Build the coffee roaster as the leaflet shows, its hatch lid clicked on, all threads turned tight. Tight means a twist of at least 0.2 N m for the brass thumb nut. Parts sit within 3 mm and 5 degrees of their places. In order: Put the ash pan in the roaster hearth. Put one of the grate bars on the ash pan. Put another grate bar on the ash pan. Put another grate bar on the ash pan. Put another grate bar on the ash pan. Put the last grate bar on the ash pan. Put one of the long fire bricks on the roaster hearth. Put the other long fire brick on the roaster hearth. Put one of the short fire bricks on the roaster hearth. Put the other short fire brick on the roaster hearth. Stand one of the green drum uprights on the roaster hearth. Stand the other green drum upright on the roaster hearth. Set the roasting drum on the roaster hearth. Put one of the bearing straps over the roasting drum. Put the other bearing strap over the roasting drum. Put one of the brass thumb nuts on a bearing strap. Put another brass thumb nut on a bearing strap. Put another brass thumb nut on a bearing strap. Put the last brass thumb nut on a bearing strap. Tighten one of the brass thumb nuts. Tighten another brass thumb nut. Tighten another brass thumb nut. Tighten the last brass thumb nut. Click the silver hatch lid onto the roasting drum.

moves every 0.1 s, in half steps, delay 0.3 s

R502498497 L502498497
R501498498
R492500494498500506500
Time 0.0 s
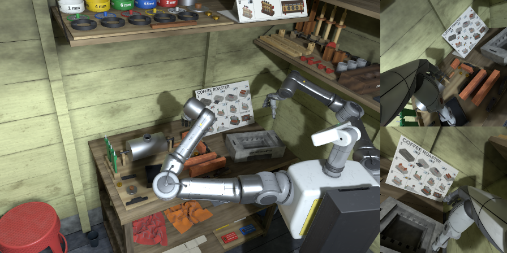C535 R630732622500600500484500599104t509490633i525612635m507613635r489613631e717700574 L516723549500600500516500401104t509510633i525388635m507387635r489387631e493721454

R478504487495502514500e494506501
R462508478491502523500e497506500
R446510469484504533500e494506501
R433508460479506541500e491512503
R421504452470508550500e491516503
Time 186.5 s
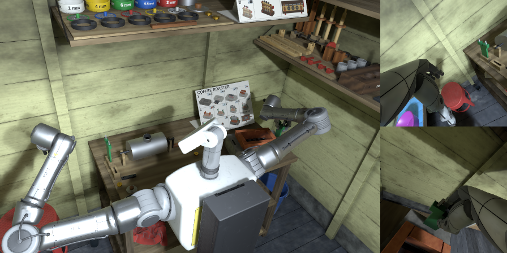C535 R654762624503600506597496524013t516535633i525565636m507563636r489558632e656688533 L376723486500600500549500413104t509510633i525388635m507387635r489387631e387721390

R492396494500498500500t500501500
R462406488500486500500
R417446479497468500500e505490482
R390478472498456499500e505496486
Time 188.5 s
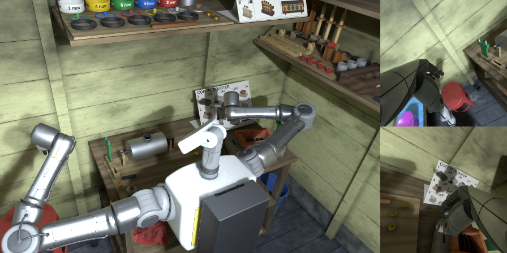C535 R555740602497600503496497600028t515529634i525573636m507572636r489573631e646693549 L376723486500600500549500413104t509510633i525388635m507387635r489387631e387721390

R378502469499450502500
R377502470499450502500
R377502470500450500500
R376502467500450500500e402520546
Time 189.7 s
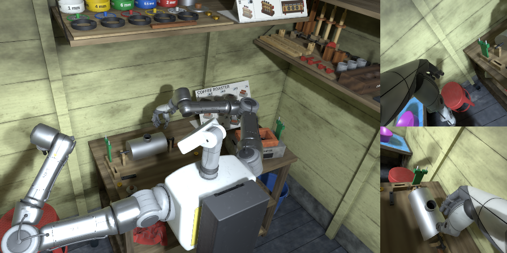C535 R471742582500600499406500535028t515529634i525573636m507572636r489573631e582708583 L375724486500600500549500413104t509510633i525388635m507387635r489387631e387721390

R377502470500452503500
R377502470500452503500
R379502471500450503500
R383504472502452501500
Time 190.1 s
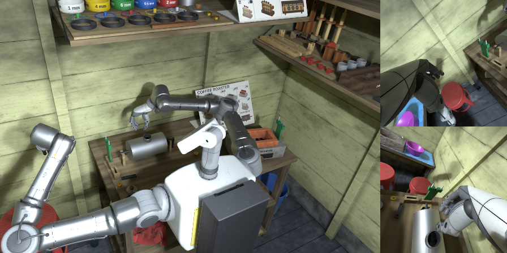C535 R444742576500600499400500499028t515529634i525573636m507572636r489573631e555709581 L375723486500600500549500413104t509510633i525388635m507387635r489387631e387721390

R389506471502456501500
R408512475500464503500
R437520483500474503500
R467520492502486501500
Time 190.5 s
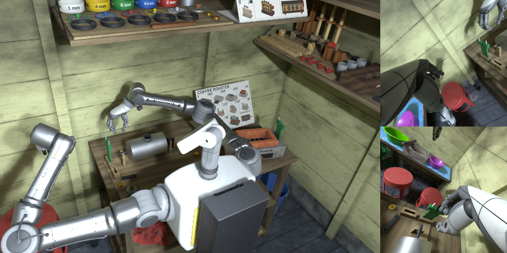C535 R418743570501600500407501463028t515529634i525573636m507572636r489573631e525709568 L375724486500600500549500413104t509510633i525388635m507387635r489387631e387721390

R491510496502494501500
hold
hold
hold
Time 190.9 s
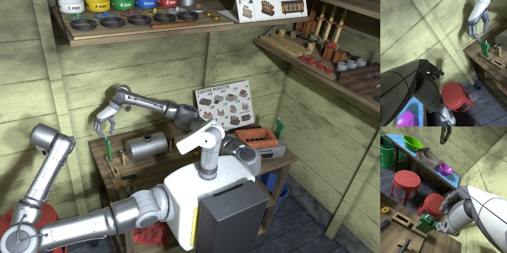C535 R408747567501600500413501452028t515529634i525573636m507572636r489573631e512708558 L375724486500600500549500413104t509510633i525388635m507387635r489387631e387721390

hold
hold
R507500497
R508500499
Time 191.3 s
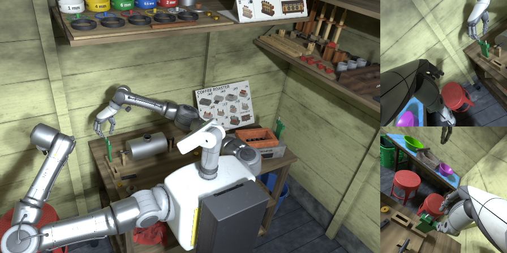C535 R408747568500600500413500451028t515529634i525573636m507572636r489573631e512709558 L375724486500600500549500413104t509510633i525388635m507387635r489387631e387721390

hold
hold
hold
R504514498
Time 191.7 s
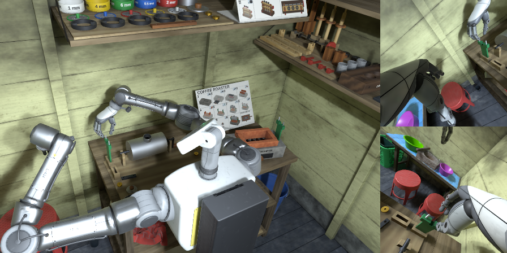C535 R408747568500600500413500451028t515529634i525573636m507572636r489573631e512709558 L375723486500600500549500413104t509510633i525388635m507387635r489387631e387721390

R504530498e500514497
R506540499
R506540499
R504546498499502502500
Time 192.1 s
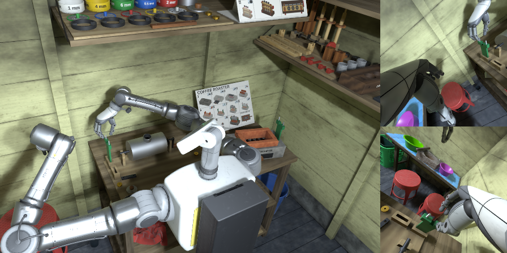C535 R408750567500600500413500451028t515529634i525573636m507572636r489573631e512710558 L375723486500600500549500413104t509510633i525388635m507387635r489387631e387721390

R504548498
R504548498
R504544498
R504534498
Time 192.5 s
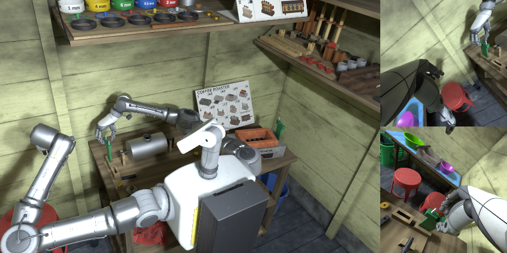C535 R409761567500600500412500452028t515529634i525573636m507572636r489573631e514717560 L375724486500600500549500413104t509510633i525388635m507387635r489387631e387721389

R504520498
R504510498
hold
hold
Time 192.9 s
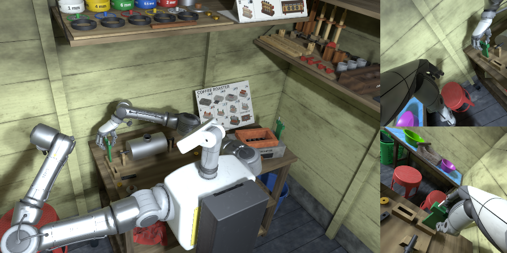C535 R409769567500600500412500452028t515529634i525573636m507572636r489573631e514722559 L375724486500600500549500413104t509510633i525388635m507387635r489387631e387721389

R504496498
hold
hold
R506496499
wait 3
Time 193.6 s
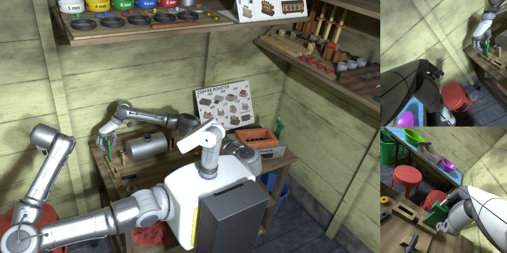C535 R409769567500600500412500452028t515529634i525573636m507572636r489573631e514722560 L375724486500600500549500413104t509510633i525388635m507387635r489387631e387721389

Rt501504500i500496500m500496500r499498500
Rt501506500i500494500m500494500r499496500
hold
Rt501505500i500494500m500494500r500496500
Rt501504500i500494500m500494500r500496500
Rt501504500i500494500m500494500r500496500
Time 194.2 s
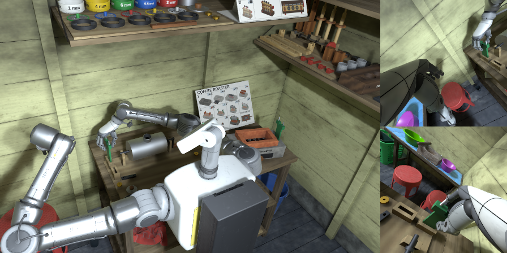C535 R409769567500600500412500452020t516533634i525569636m507568636r488571631e514722560 L375724486500600500549500413104t509510633i525388635m507387635r489387631e387721389

Rt501504500i500494500m500494500r500496500
Rt501504500i500494499m500494499r500496500
Rt500502500i500494499m500498499r500496500
Rt501507497i499496498m499498498r500494500
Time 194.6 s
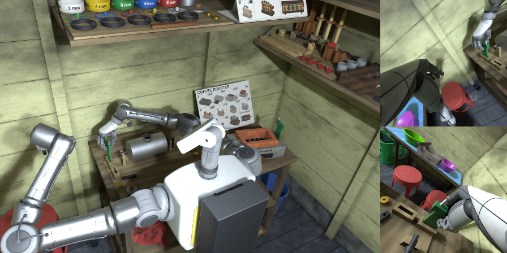C535 R409769567500600500412500452009t516537634i525562636m507562636r488566631e514722560 L375724486500600500549500413104t509510633i525388635m507387635r489387631e387721389

Rt502515494i498494497m499496497r500492500
Rt502521492i498491496m499494498r500492500
R504482498t502520493i498490496m500494498
R504458498t502519494i498489496r501497499
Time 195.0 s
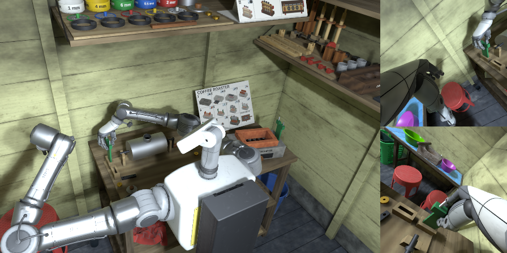C535 R409769567500600500412500452005t516538634i525559635m507559635r488560631e514722560 L375724486500600500549500413104t509510633i525388635m507387635r489387631e387721389

R506430499t501518493m500494497r501496498e492456497
R508404499t501518493e489442495
R516390501t501518493e498436499
R529392503t501519493
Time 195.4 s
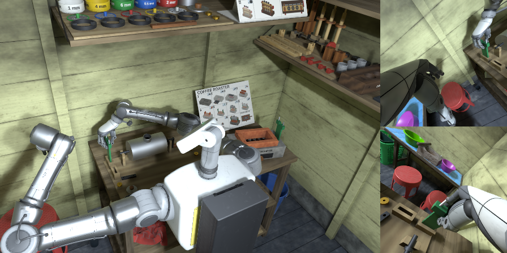C535 R409764567500600499412500452003t517540634i524559635m507559636r489557632e514718560 L375724486500600500549500413104t509510633i525388635m507387635r489387631e387721389

R548402509500502500500t501518493r500497499
R567414515t501518493
R582426518500504500500t501518493
R594440519t501518493e580480543
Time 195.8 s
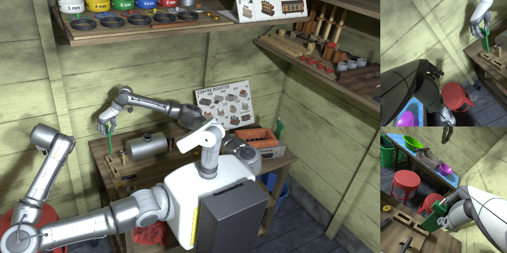C535 R413742568500600500412499452003t517540634i524559636m507559635r489556632e519706564 L375724486500600500549500413104t509510633i525388635m507387635r489387631e387721389

R600454521498504499500t501518493e586486541
R604466522498504499500t501518493e593494538
R606474523498504499500t501518493e594498534
R608482524498504499500t501518493r500496498e593502528
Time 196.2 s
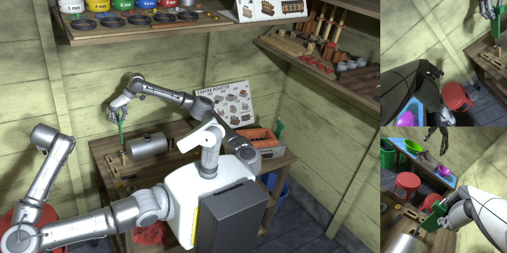C535 R430728572499600501411499455003t517540634i524559636m507559635r489556632e538702574 L375724486500600500549500413104t509510633i525388635m507387635r489387631e387721389

R609488525500504497500t501518493e597506521
R609492525500504497500t501518493e593506516
R609496525498506499500t501518493r500497499e594508512
R608500524t501518493m499495498e596510506
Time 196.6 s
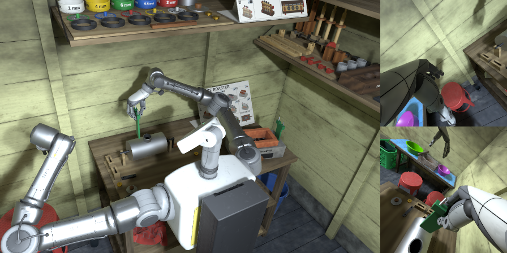C535 R453724577499600500409499458003t517540634i524559636m507559635r489556631e560702581 L375724486500600500549500413104t509510633i525388635m507387635r489387631e387721389

R609502525498504499500t501518493e595508500
R609502525498504499500t500518493e597508494
R609502525498504499500t500518493e596506489
R608502524500504497500t500518493r501496498
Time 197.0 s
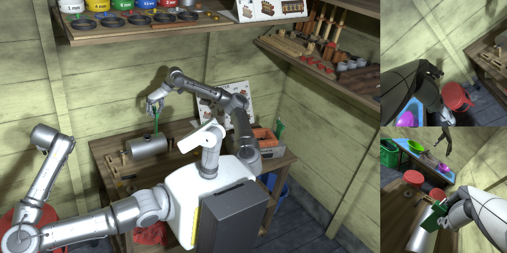C535 R473723582499600501408499461003t517540634i524559636m507559635r488556632e577703582 L375723486500600500549500413104t509510633i525388635m507387635r489387631e387721389

R609502522500506497500t500518493
R609502525t500518493
R609504525500504500500t500518493
R609504525500504500500t500518494r500497498
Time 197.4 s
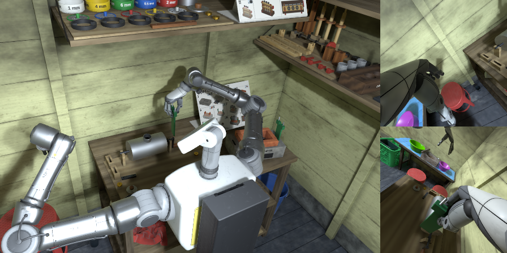C535 R496724588499600500407500464003t517540634i524559636m506559636r488555632e598704580 L375723486500600500549500413104t509510633i525388635m507387635r489387631e387721389

R609502525498506499500t500518494e579488460
R608502524t500518493m500496498
R608502524500504497500t500518493
R609502525500504497500t500518493r500498499
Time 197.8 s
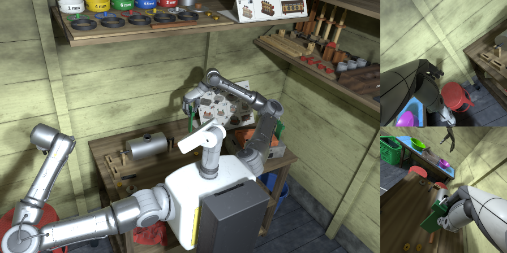C535 R522726594499600501405499467003t517540634i524559636m506558635r489555631e623703570 L375723486500600500549500413104t509510633i525388635m507387635r489387631e387721389

R609504525500506500500t499518493
R608506524500506500500t499518493
R606508523t499518494
R603512523500504497500t499518494e538478456
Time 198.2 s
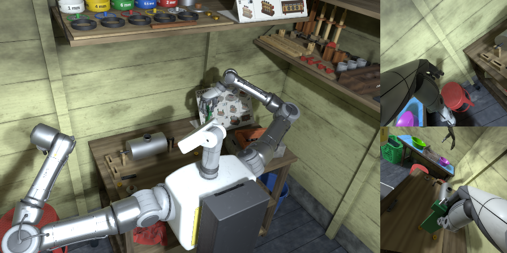C535 R545727599500600500404500471003t517540634i524559636m506559636r489556631e638700559 L375723486500600500549500413104t509510633i525388635m507387635r489387631e387721389

R602524522500506497500t499518494e534480458
R597536521t499518493e528484463
R583548517501502498500t499518493
R561558514500502500500t499518493
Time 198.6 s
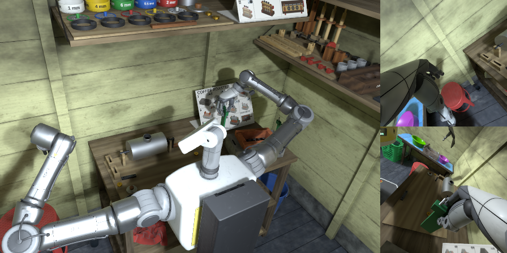C535 R565729604499600500404500474003t517540634i524559636m506559636r489556631e646696551 L376723486500600500549500413104t509510633i525388635m507387635r489387631e387721389

R537558506t499518493
R516548501t499518493
R504530498t499517493r500497498
R500512497501502498500t498517493
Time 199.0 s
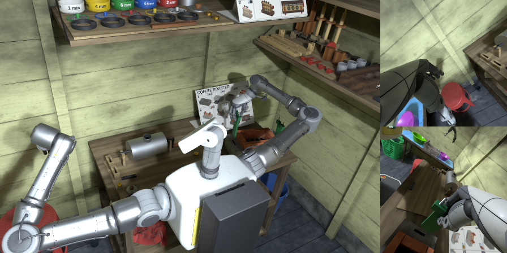C535 R584742608499600500403499476003t517540634i524559636m506559636r489556631e652694543 L376723486500600500549500413104t509510633i525388635m507387635r489387631e387721389

Rt498517493
R501494496t498518493r500498499
Rt498518493
Rt498518493
